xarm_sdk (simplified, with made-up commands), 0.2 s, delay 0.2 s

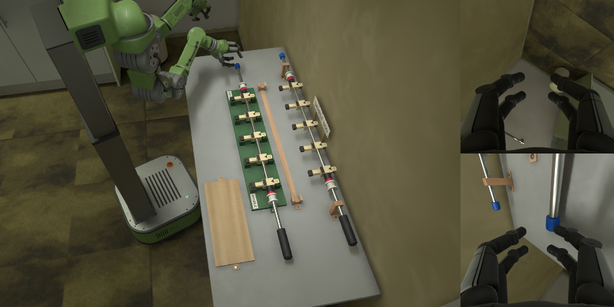R 598 92 86, 74 -11 -66, -63 22 -74, 44, tips 18 -25 147, 18 35 148, -18 25 146, -18 -24 146. L 601 490 100, 34 51 -79, -91 0 -40, 41, tips 18 28 147, 18 -28 147, -18 -28 146, -18 28 147. Base. Camera -82 -1095 1231, 27 50 -82, 87 -49 -1
right.set_servo_cartesian([597.7, 92.1, 86.4, -131.8, 5.5, -103.4])
right.set_gripper_position(299)
right.move_thumb(17.9, -24.9, 146.6)
right.move_index(18.4, 35.4, 147.9)
right.move_middle(-18.4, 24.7, 146.4)
right.move_ring(-18.4, -24.1, 146.3)
left.set_servo_cartesian([601.1, 489.6, 100.0, -152.9, 27.7, -76.3])
left.set_gripper_position(276)
left.move_thumb(18.3, 28.5, 146.8)
left.move_index(18.4, -28.4, 146.6)
left.move_middle(-18.4, -27.7, 146.5)
left.move_ring(-18.4, 27.9, 146.7)
base.move(0.0, 0.0, 0.0)

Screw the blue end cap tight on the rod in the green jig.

right.set_servo_cartesian([592.8, 92.0, 53.4, -143.2, 6.4, -104.7])
right.set_gripper_position(234)
right.move_thumb(17.9, -25.5, 146.4)
right.move_index(18.4, 25.4, 146.6)
right.move_middle(-18.4, 24.6, 146.4)
right.move_ring(-18.4, -24.4, 146.3)
left.set_servo_cartesian([600.0, 489.5, 100.7, -152.8, 27.8, -76.3])
left.set_gripper_position(277)
left.move_thumb(18.1, 28.7, 147.0)
left.move_index(18.4, -28.3, 146.6)
left.move_middle(-18.4, -27.8, 146.5)
left.move_ring(-18.4, 27.6, 146.6)
